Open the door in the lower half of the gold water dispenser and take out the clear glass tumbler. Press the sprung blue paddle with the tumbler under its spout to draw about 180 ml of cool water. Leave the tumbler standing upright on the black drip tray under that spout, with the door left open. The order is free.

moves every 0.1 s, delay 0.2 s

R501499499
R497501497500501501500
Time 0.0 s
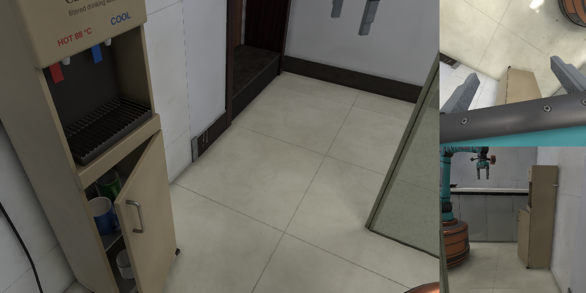C538 R570569445500600500525500403110

R491506493500503502494
R481513488499506504500
R472521483499509505494
R466527479499513507500
R462529476499516508496
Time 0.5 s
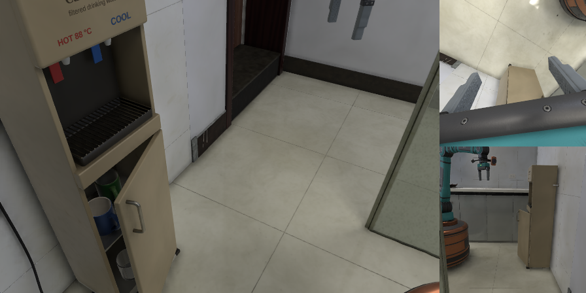C538 R567572444498600500522500402104

R460530475499518508500
R460530476500520508496
R459530476501521508500
R460530477501523508496
R460529477501523509500
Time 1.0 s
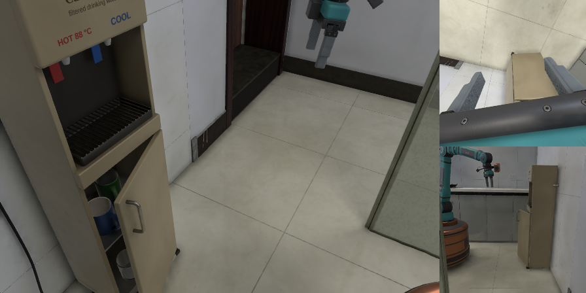C538 R548586434487599501495500400092

R460530477502523508495
R460530477503522508500
R459531476503521508496
R458532476504520508500
R457533475504518508496
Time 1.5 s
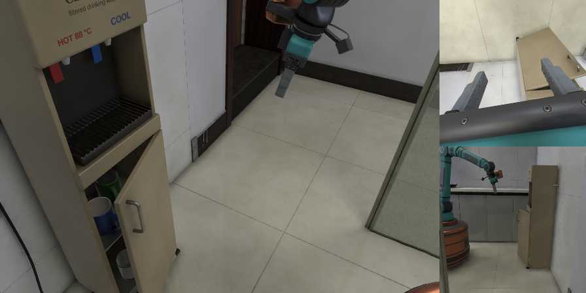C538 R532598425478597509465500406083

R457532475505516508500
R458532476505514508496
R460530477505512507500
R461529478504510507497
R463527479504507506500
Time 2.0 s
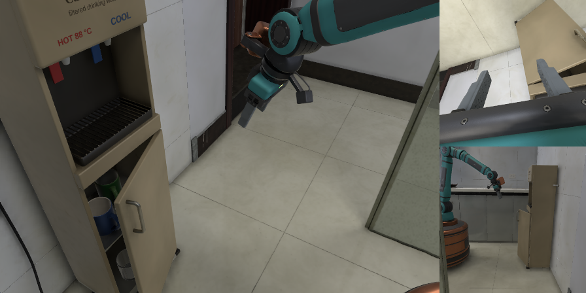C538 R512614414471593523440501420071

R465526479504505506497
R466525480505502506500
R467524480504499506497
R468523481504496505500
R469522482504495505497
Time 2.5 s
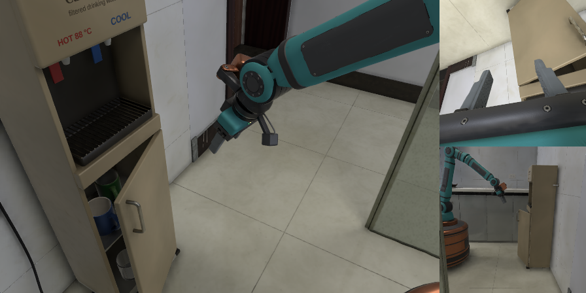C538 R496626405466588531433500426062

R469522481504495505500
R470522481504495505497
R469522481503495505500
R469522482503494505497
R469521482503495505500
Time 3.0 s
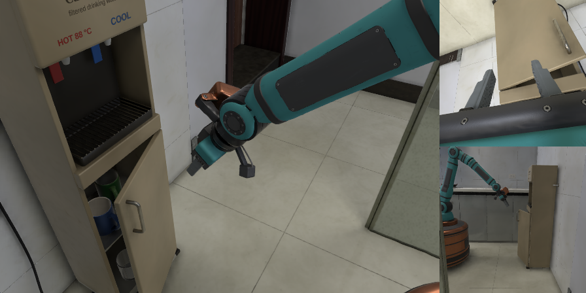C538 R482636397458584534438501421056

R470521482504495505497
R470521481503495506500
R470522480503495506500
R469522480503495505500
R469522480503495505496
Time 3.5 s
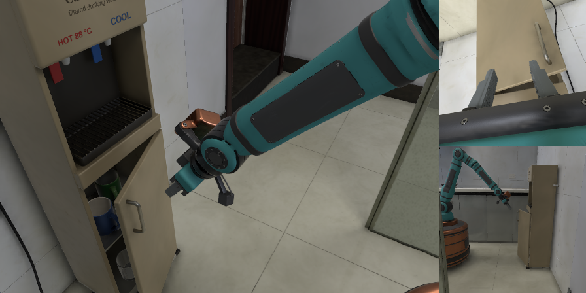C538 R468646390449579534444500417050

R471519482503495505500
R476516484502496505500
R484510489
hold
R498500498
